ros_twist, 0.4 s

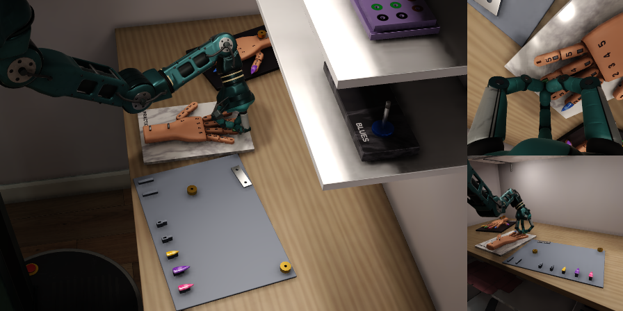R 580 157 36, 0 0 -100, -36 93 0, 5, tips 0 -12 136, 9 5 135, -9 5 135. Base. Camera 336 -1238 1389, 12 69 -72, 99 -16 0

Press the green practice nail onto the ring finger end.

twist: {linear: {x: -0.005, y: 0.001, z: -0.021}, angular: {x: 0.00, y: 0.00, z: 0.00}}
gripper: {position: 0.002}
thumb: {thumb_x: 0.000, thumb_y: -0.001, thumb_z: -0.002}
index: {index_x: -0.002, index_y: -0.003, index_z: -0.002}
middle: {middle_x: 0.002, middle_y: -0.003, middle_z: -0.002}
cmd_vel: {linear: {x: 0.000, y: 0.000}, angular: {z: 0.000}}
